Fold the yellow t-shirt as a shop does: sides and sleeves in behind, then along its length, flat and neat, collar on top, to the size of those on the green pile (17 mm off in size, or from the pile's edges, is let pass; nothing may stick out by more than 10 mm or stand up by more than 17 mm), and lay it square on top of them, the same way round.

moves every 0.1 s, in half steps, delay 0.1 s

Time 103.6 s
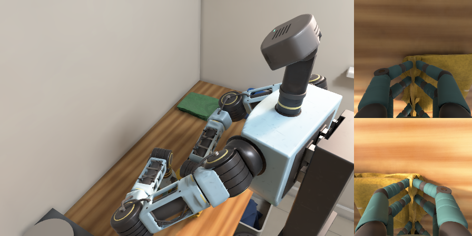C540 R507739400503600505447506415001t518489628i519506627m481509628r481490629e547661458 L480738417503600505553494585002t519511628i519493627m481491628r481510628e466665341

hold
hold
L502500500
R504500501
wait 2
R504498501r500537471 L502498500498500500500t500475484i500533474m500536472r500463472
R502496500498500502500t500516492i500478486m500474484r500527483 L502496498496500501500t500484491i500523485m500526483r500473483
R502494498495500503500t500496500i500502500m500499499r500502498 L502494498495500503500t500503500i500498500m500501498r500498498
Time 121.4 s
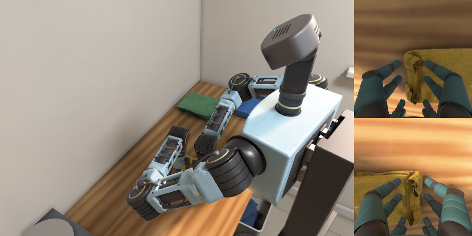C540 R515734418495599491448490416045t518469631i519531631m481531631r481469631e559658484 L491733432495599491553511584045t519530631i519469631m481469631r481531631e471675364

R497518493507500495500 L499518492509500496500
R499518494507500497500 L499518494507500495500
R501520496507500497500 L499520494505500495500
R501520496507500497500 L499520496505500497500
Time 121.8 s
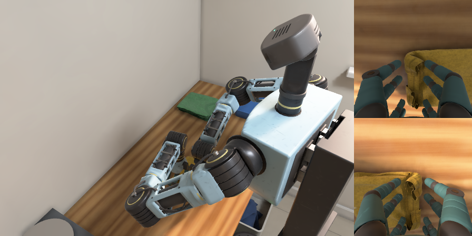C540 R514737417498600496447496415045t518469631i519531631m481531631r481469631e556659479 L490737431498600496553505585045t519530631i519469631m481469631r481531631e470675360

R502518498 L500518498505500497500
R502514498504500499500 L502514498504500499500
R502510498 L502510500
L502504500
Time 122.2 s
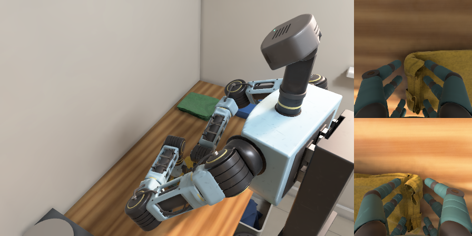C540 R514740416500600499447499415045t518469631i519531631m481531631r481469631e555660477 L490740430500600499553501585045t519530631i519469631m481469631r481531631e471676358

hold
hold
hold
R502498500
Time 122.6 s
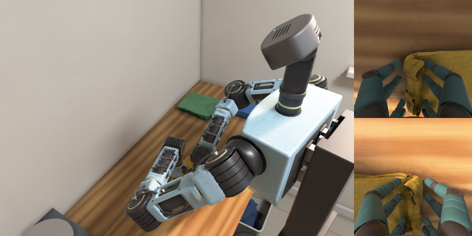C540 R514741416500600500447500415045t518469631i519531631m481531631r481469631e555661476 L490741430500600499553501585045t519530631i519469631m481469631r481531631e471676357

hold
L504498501
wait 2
Rt500505499i500493499m500493499r500507499 L502498498t500496499i500506499m500507499r500494499
R502500498t500515496i500479494m500478494r500522494 Lt500487497i500520495m500520495r500480495
Rt500526491i500463485m500463485r500538485 Lt500476492i500536486m500536486r500464486
R501500496t500532485i500456474m500456474r500545474 L500500498t500468486i500545474m500544474r500456474
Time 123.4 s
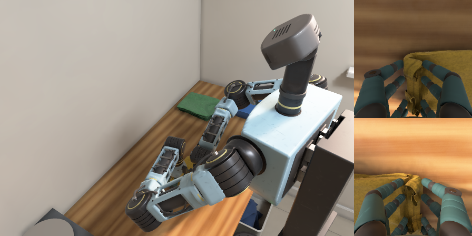C540 R514741416500600500447500415025t518478629i519520629m481520629r481480629e555661476 L490741430500600499553501585027t519522629i519479629m481480629r481520629e471676357

Rt500522491i500471484m500471484r500529483 L501500496t500477490i500531482m500531482r500469482
Rt500513495i500483492m500482491r500518491 Lt500485494i500519490m500521489r500479489
R500498498t500508499i500491498m500490497r500510497 L500498498t500491498i500511496m500514495r500486495
R501498496t500498502i500504504m500503503r500497503 L500498498t500500502i500498503m500500502r500500502
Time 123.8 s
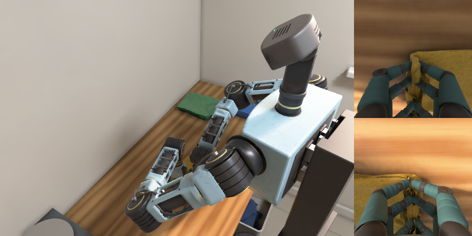C540 R514741416500600500447500415000t518489626i519504624m481505625r481495625e555661476 L490741430500600499553501585002t519512627i519494625m481492626r481508626e471676357

Rt500491504i500515506m500514506r500486505 L500498498t500508504i500487506m500489505r500511505
Rt500492504i500515506m500512505r500488505 Lt500506504
R500500498r500490504 L501498496t499506503i500488505m500490504r500510504
R500500498i500504502m500503502r500496502 Lt500502501i500496502m500497502r500503502
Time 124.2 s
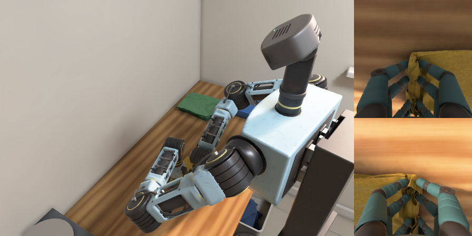C540 R514741415500600500447500415018t518482631i519516630m481516630r481485630e554661475 L489741429500600499553501585018t519518631i519484630m481484630r481516630e471676356

R501500496t500508497i500487496m500488496r500512496 Lt500493497i500511496m500511496r500489496
Rt500518492i500472487m500473487r500527487 L500500498t500483493i500526489m500525489r500475489
R500498498t500527485i500461474m500461474r500539474 L500500498t500474487i500538477m500537477r500463477
R500498498t500525485i500465473m500464473r500535473 L501500496t500474485i500536473m500536473r500464473
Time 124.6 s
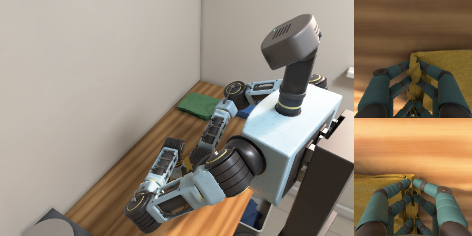C540 R513741415500600500447500415000t518490628i519506627m481508628r481492628e554661475 L489741429500600499553501585002t519511628i519493628m481492628r481508628e471676356

Rm500464472r500535472 Lt500475485i500535473m500536473r500464473
R500500498 L501498496m500536472r500464472
R500500498 Lt500475485
L500498498i500535472m500536471
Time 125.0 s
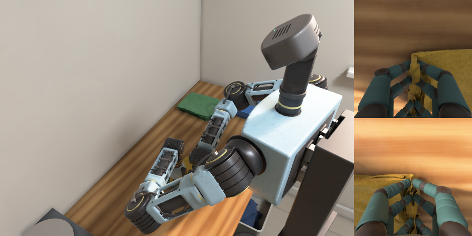C540 R513741414500600500447500415000t518490628i519506627m481508628r481492628e554661474 L489741428500600499553501585001t519511628i519493628m481492628r481508628e471676356

R501498496 L500500498
L500500498
hold
hold
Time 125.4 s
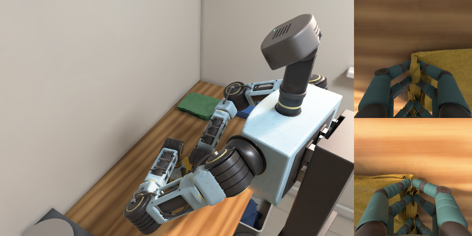C540 R513741414500600500447500415000t518490628i519506627m481508628r481492628e554661474 L489741428500600499553501585001t519511628i519493628m481492628r481508628e471676355

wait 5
R502494500500500498500 L502492498502500498500
R504488501502500498500 L502486500
R504482501505500497500e491484496 L502480500505500497500
R504478501505500497500 L502478502507500497500
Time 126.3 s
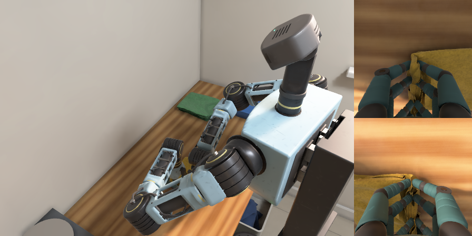C540 R513739414500600501447501415000t518490628i519506627m481508628r481492628e553661474 L488739428500600500553500585001t519511628i519493628m481492628r481508628e470675354

R504474501505500497500 L502474502507500497500e490486490
R506472503507502495500 L502474502507498497500
R506472503507502495500 L504472503507500495500
R507474505507500495500r500536472 L505472505507500495500
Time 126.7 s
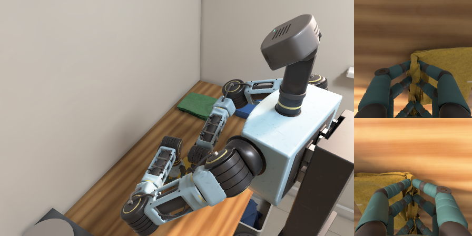C540 R513735414503600504447505415000t518490628i519506627m481508628r481492628e552658473 L488735429502600504553495585001t519511628i519493628m481492628r481508628e469674353

R507472507505500497500 L507472505
R508472510505500497500 L506472509505500497500
R510472512 L510472512
R510474514504500499500 L510472514504500499500
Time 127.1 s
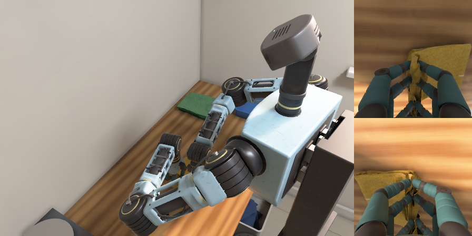C540 R514731415505600507447508416000t518490628i519506627m481508628r481492628e551656474 L489731430505600507553491585001t519511628i519493628m481492628r481508628e468672352

R511474516504500499500 L511474516504500499500
R513476517505500497500 L513474519
R513478519 L513476519503500496500
R513480519 L515478519503500496500
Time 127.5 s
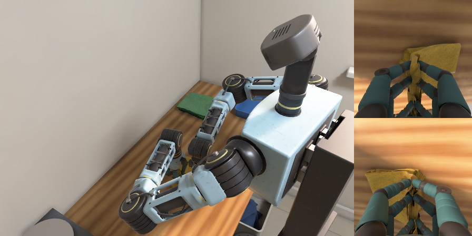C540 R516726418506599509447511416000t518490628i519506627m481508628r481492628e552653476 L491726433506599510553489584001t519511628i519493628m481492628r481508628e468672353

R513482521502500498500 L513482519
R513482519504500499500 L513484519504500499500
R513486517 L511486518
R512488514502500498500 L511488516
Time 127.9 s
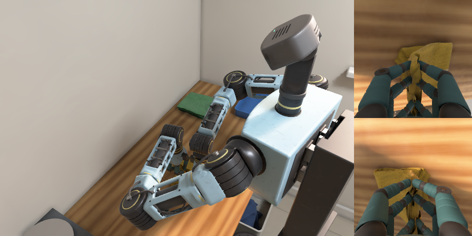C540 R518723422507599511447513416000t518490628i519506627m481508628r481492628e553651479 L493723436507599511552487584001t519511628i519494628m481492628r481508628e468672356

R508492510 L508490510
L505494505
hold
hold
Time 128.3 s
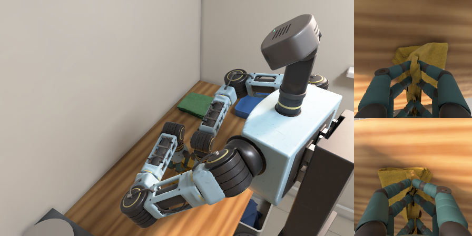C540 R519722423507599511447514416000t518490628i519506627m481508628r481492628e554650480 L494722437507599512552486584001t519511628i519494628m481492628r481508628e468672358

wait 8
R508486510 L510488512500500498500
R515474519 L516478523498502498500
R519464528498500502500 L521470532496504497500
R523460533 L522468535496506497500
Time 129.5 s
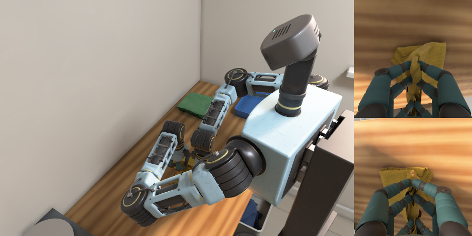C540 R519720424507599511447514416000t518490628i519506627m481508628r481492628e555649482 L494721439508599512552486584001t519511628i519494628m481492628r481508628e468672360

R522460535498500502500 L522466536496506497500
R523460533498500502500 L524468537497506495500e504488554
R524462535498500502500t500524486 L523468539497506495500
R524464535498500502500 L525470539497506495500
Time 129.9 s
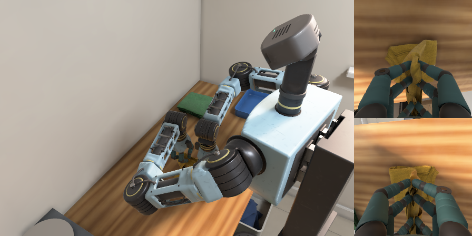C540 R523714430506599510447512416000t518490628i519506627m481508628r481492628e559646488 L498715445510599509555487582001t519511628i519494628m481492628r481508628e469672368

R526468537496500501500 L525472541497506495500
R525470539e542478538 L527476542495506495500
R525476541498500502500e544480536 L525482541495506495500
R527482542498500502500e547482535 L527486542496506497500
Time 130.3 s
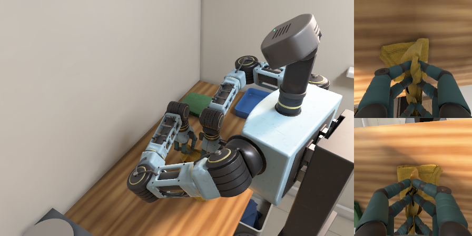C540 R526708436505600507447509416000t518490628i519506627m481508628r481492628e566642495 L502711452514599506558487581001t519511628i519494628m481492628r481508628e471670377

R529488544498500502500 L529488544496506497500
R532492547498500502500 L530492548
R535494551498500502500 L531492550498504500500
R537494555 L533494553498504500500
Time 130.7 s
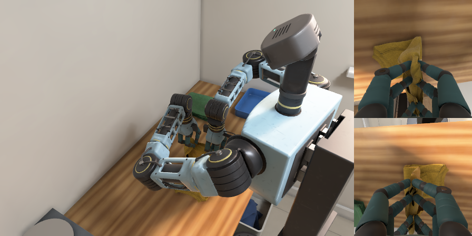C540 R531706444504600506447507415000t518490628i519506627m481508628r481492628e575640501 L506709460516599502560488579001t519511628i519494628m481492628r481508628e474669387

R536494557498500502500 L533496553
R533496553 L531496550498502500500
R528496546 L527498542498502500500
R522498535500500500500 L521496532498504500500
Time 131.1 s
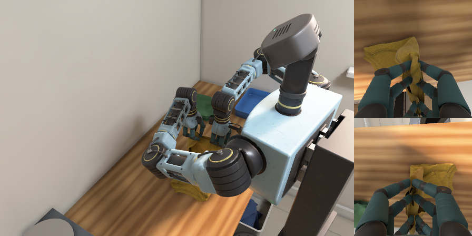C540 R537705454502600504447505415000t518490628i519506627m481508628r481492628e587639506 L512708469516599500561490578001t519511628i519493628m481492628r481508628e480667397

R513500519 L511500516502504498500
R504504501502500498500 L502502500
R491510480505500497500 L491510482507502497500
R480518464507500495500 L482518466507502495500
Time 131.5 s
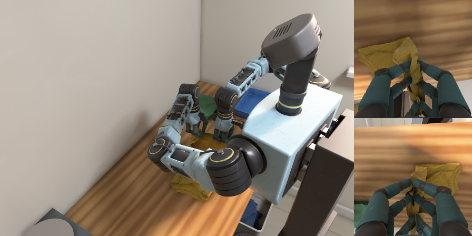C540 R540705458502600504447504415000t518490628i519506627m481508628r481492628e593639508 L514708473517599500563489577001t519511628i519493628m481492628r481508628e483666401

R472526452509500494500 L474526455509502494500
R468532443509500494500 L469530446509502494500e463522434
R466534439509500496500 L468534441509502496500
R467536437507500497500e419518455 L470534442507502495500
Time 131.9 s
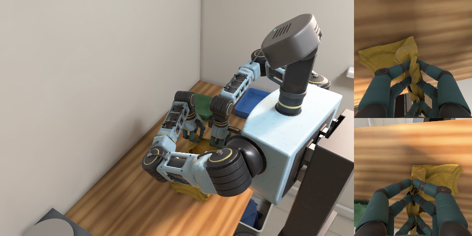C540 R536709452506599509447510416000t518490628i519506627m481508628r481492628e581641504 L510712467520598504563484576001t519511628i519494628m481492628r481508628e478670392

R466534441507500497500 L472534444507502495500
R470536444507500497500 L471534448507504495500
R469536446 L470536450509506496500
R469538446504500499500 L472536450509506496500
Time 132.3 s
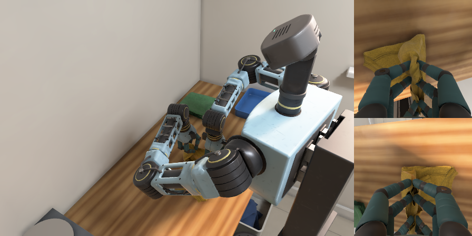C540 R530715442508599513448516416000t518490628i519506627m481508628r481492628e568644496 L505718458523597509564479574001t519511628i519494628m481492628r481508628e474673380

R471540446504500499500 L473536448507506495500t499474484
R471540446505500497500 L473536448507504495500
R473538446504500499500 L474536451507504497500
R473536448504500499500 L474536455507506497500
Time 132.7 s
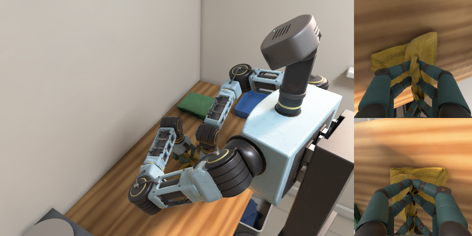C540 R524722433510598516448519417000t518490628i519506627m481508628r481492628e558649486 L500724449526596513565473571001t519511628i519494628m481492628r481508628e471675368

R476536451504500499500 L475534457509506497500
R476536455504500499500 L477532457509504497500
R477534457 L479530458508504499500
R479532460502500500500 L479530460508504499500e495490448
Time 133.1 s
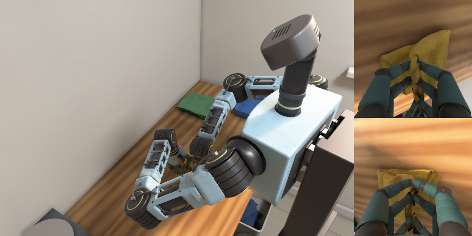C540 R520729425512597519448522417000t518490628i519506627m481508628r481492628e552654476 L496730442528595516567469567001t519511628i519494628m481492628r481508628e470676357

R481530462502500500500 L482528462508504499500
R482528464502500498500 L484526467508504499500
R485526469 L485522469506502499500
R487524473 L487518473506500501500
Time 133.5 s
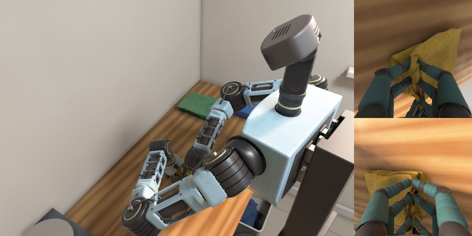C540 R516734418513597520448524418000t518490628i519506627m481508628r481492628e549658467 L492736435529594520568465564001t519511628i519494628m481493628r481508628e470674349

R488522475 L488516475506500501500
R490520478 L489514480
R491518480e502520476 L493512482504500501500
R493514484e504524478 L493510484504500501500
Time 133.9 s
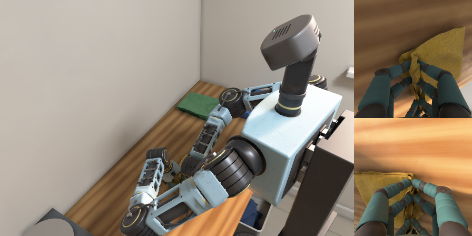C540 R513738413514597521449525418000t518490628i519506627m481508628r481492628e547660461 L489739431528593524568463563001t519511628i519494627m481493628r481508628e470673343

L496506489
R501504494
hold
R502500498500500502500
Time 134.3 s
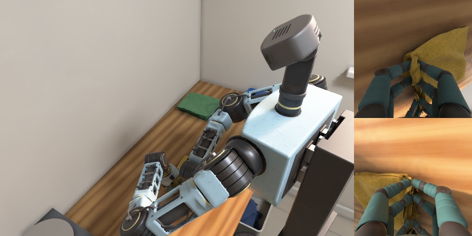C540 R512740411514597521449525418000t518490628i519506627m481508628r481492628e548663459 L488740429528593525568462562001t519511628i519494627m481493628r481508628e471673341

hold
hold
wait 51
L502500498500500502500t500476486i500532475m500534474r500466474
Lt500490495i500516490m500518489r500482489
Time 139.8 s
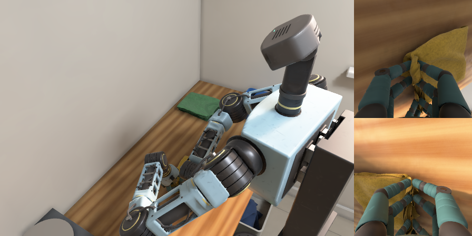C540 R512740411513597521448524418000t518490628i519506627m481508628r481492628e548663459 L488740429528593525568462562001t519511628i519494627m481493628r481508628e471673341

L502498498497498504500t500511501i500488502m500490501r500509501
L502496498497498504500t500521503i500474504m500475503r500524503
L502494498495498505500t500524503i500470504m500471503r500528503
L500494498t500515501i500478502m500479502r500521502
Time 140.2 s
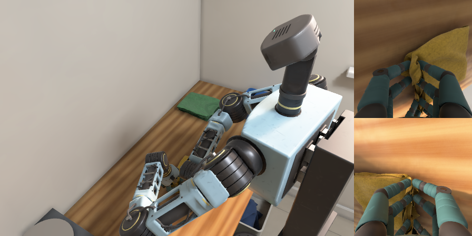C540 R512740411513597521448524418000t518490628i519506627m481508628r481492628e548663459 L488740429527593524568464563017t519519630i519486629m481486629r481514629e470673341

L500494498495498505500t500505500i500491500m500491500r500509500
L502494498495498505500m500498500r500502500
L502492498495498505500i500501500
L502492500495498505500
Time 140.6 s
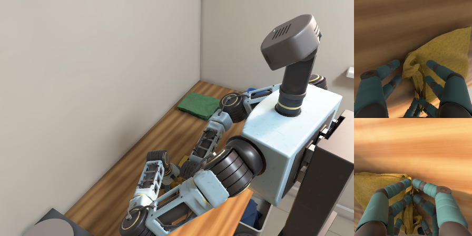C540 R512740411513597521448524418000t518490628i519506627m481508628r481492628e548663459 L488739428524595522569467565051t519534631i519466631m481466631r481534631e470673341

L502490500497498506500
L502490500495498507500
L502490500492496509500
L502488502490492508500
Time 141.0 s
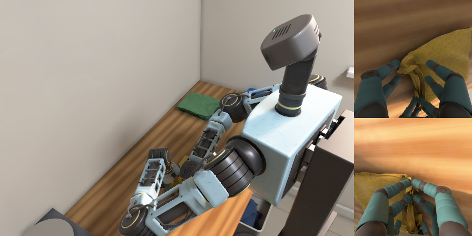C540 R512740411513597521448524418000t518490628i519506627m481508628r481492628e548663459 L488738428521596520569471567050t519534631i519467631m481466631r481533631e470672342

L501488504488488510500
L501486504488486510500
L501484504488486510500
L501482504490488510500
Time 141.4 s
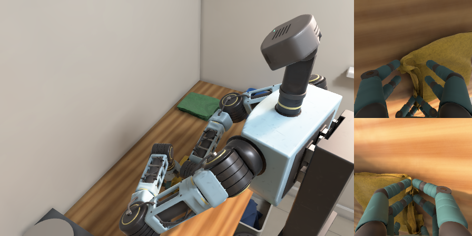C540 R512740411513597521448524418000t518490628i519506627m481508628r481492628e548663459 L487736429514598515566479572050t519534631i519467631m481466631r481533631e470673345

L501482506490488510500
L501482506490490510500
L503484507490490508500
L503486505490492508500
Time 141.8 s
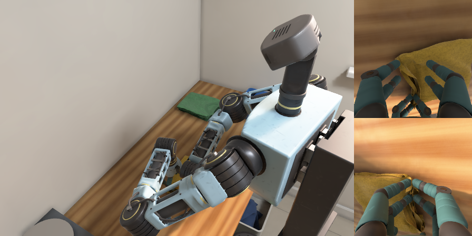C540 R512740411513597521448524418000t518490628i519506627m481508628r481492628e548663458 L487733429508599510562487578050t519534631i519467631m481466631r481533631e469673349

L501490504
L502494500497496504500
hold
hold
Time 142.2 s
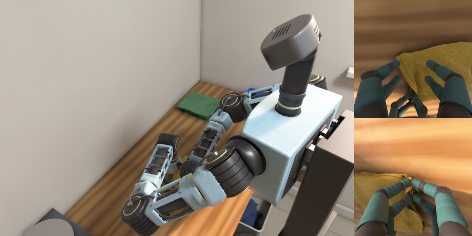C540 R512740411513597521448524418000t518490628i519506627m481508628r481492628e548663458 L487732430504600506559493580050t519534631i519467631m481466631r481533631e469674352

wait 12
L502498502
Rt500517491i500476484m500473482r500527482 L502496502
R502498498498500502500t500499500i500498499m500496497r500504497 L502494502498500500500
R500498498t500484503i500519504m500517503r500483503 L502492502
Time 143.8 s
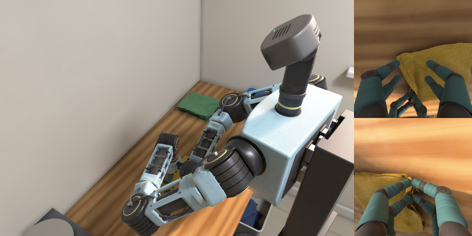C540 R512740411513597521448524418000t518490628i519506627m481508628r481492628e548663458 L487732430504600506559493581050t519534631i519467631m481466631r481533631e469674352

R500496498497498504500t500481503i500524504m500521503r500479503 L502492502
Rt500482503i500524504m500523503r500477503 L501492504
R502494500498500502500t500492501i500512501m500512501r500488501 L501490504
R502494500496500501500t500498500i500504500m500504500r500496500 L501490504500500502500
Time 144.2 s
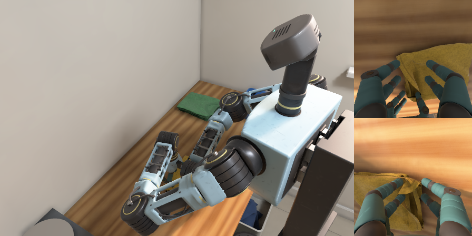C540 R512740411511597519449522417039t518472631i519527631m481527631r481473631e548663459 L486730431504600505559493581050t519534631i519467631m481466631r481533631e469674353

R502492500496500501500t500501500 L501488504498500502500
R502492500495500503500m500499500r500501500 L501488506498498502500
R502492498 L501488506
R502490498495500503500 L501488506498498502500
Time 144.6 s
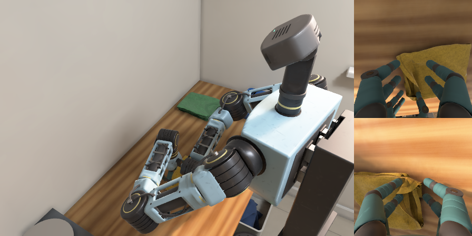C540 R511739411511598517448520417041t518472631i519528631m481529631r481471631e548663461 L486729431503600504558495581050t519534631i519467631m481466631r481533631e469673354

R502490500495500503500 L499486504
R504488501495500503500 L499486504
R504482503493500505500 L501486506
R506478503491500504500 L501486506498500502500
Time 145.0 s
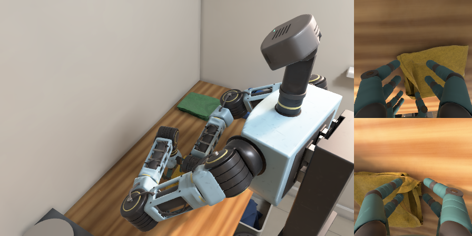C540 R511737411509599514448517416040t518472631i519528631m481528631r481472631e549663463 L486727432503600503558496581050t519534631i519467631m481466631r481533631e469673356

R505472505491500506500 L501486506
R505470505491500506500 L501486506498498502500
R507470507491500506500 L501486506
R507470507491500504500 L499484506498498502500
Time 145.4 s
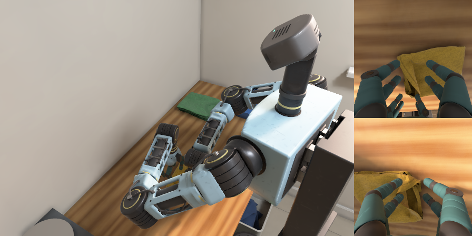C540 R512733411505599509448510415040t518472631i519528631m481528631r481472631e550661468 L485724433502600502557497582050t519534631i519467631m481466631r481533631e468673357

R510472512493498503500 L499486506
R511474516495498503500 L501486506
R514474523 L501488506
R517474528498498502500 L501488504498500502500
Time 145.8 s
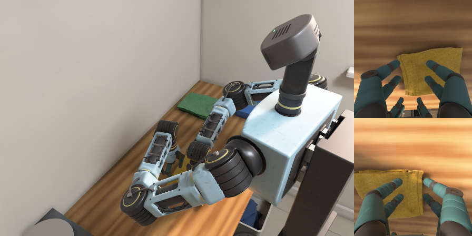C540 R513728413503600505448506415040t518472631i519528631m481528631r481472631e552660473 L485722434502600501557498582050t519534631i519467631m481466631r481533631e468672359

R520476534498498502500 L501488504
R521476538496498501500 L501488504
R523476541496498501500 L501488504e494490509
R525478543 L501490504500498502500
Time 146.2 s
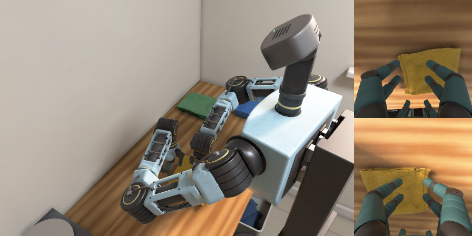C540 R516724419501600503449503414040t518472631i519528631m481528631r481472631e556658480 L485720435501600500557499582050t519534631i519467631m481466631r481533631e468672361

R524480545498498502500 L500492502
R524480545498498502500 L500492502
R524480545498498502500 L502492502
R525482541 L502494502498500500500
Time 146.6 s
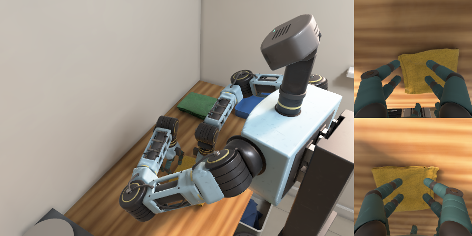C540 R520720427500600501450501413040t518472631i519528631m481528631r481472631e562655488 L484719436501600500556499583050t519534631i519467631m481466631r481533631e467670361

R517488530
R509494516500500500500e512488514
L502498500
hold
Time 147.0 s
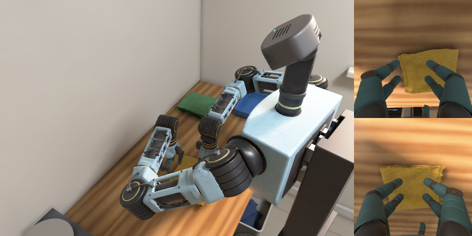C540 R522718432500600500450500413040t518472631i519528631m481528631r481472631e566654492 L484719436501600499556500583050t519534631i519467631m481466631r481533631e467670362

hold
R503500507498500500500 L500488490502504502500t500506500i500494500m500494500r500506500
R503502515498500502500t500506498i500491498m500491498r500509498 L495478481501508504500t500518500i500482500m500482500r500518500
R504504521495500503500t500502500i500498500m500498500r500502500 L491466472501514504500t500529500i500470500m500471500r500529500
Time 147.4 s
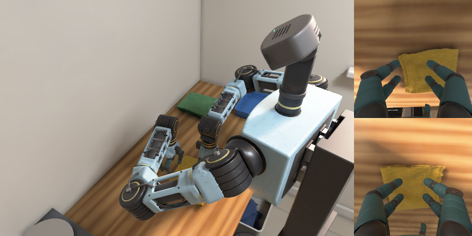C540 R522719432500600500450500413040t518472631i519528631m481528631r481472631e566653493 L484718435500600500557500582055t519536631i519465631m481464631r481536631e467670362

R504506525495500503500t500508498i500488497m500488497r500512497 L490460468501516504500t500525500i500472500m500473500r500528500
R505508529495498503500t500499501i500502501m500502501r500498501 L488454463501520504500t500516499i500481499
R504510533495498503500 L487450461503520507500m500491499
R504510535493498503500 L486444457503522507500
